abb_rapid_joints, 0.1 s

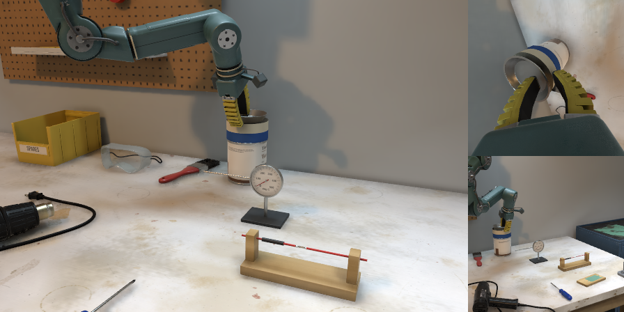R joints 51 -63 73 92 20 -86 41, 197 -207 180, 44 0 -90, -90 0 -44, 29. Torso joints 622. Base. Camera -759 -608 398, 88 38 -29, 40 -92 0
MoveAbsJ [50.9,-62.7,72.9,92.5,19.9,-85.7,40.5], vmax, fine, tool0;
g_MoveTo 29.0;
Set_torso [621.5];
Set_base [0.0,0.0,0.0];

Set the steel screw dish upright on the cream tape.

MoveAbsJ [52.0,-64.2,74.0,94.6,20.1,-87.6,40.1], vmax, fine, tool0;
g_MoveTo 28.0;
